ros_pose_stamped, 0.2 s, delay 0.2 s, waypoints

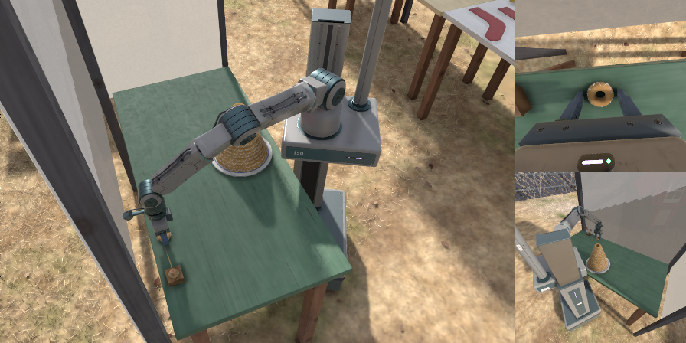R 473 -509 17, 0 0 -100, -87 -49 0, 63. Base. Camera 1192 -80 1207, -66 -9 -75, -13 99 0
pose: {position: {x: 0.4732, y: -0.5091, z: 0.0171}, orientation: {x: -0.864, y: 0.504, z: 0.000, w: 0.000}}
gripper: {position: 0.0626}
base: {forward: 0.0000, left: 0.0000, turn_left: 0.000}

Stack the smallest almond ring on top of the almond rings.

pose: {position: {x: 0.4735, y: -0.5095, z: 0.0153}, orientation: {x: -0.865, y: 0.503, z: -0.002, w: 0.002}}
gripper: {position: 0.0596}
base: {forward: 0.0001, left: 0.0000, turn_left: -0.001}
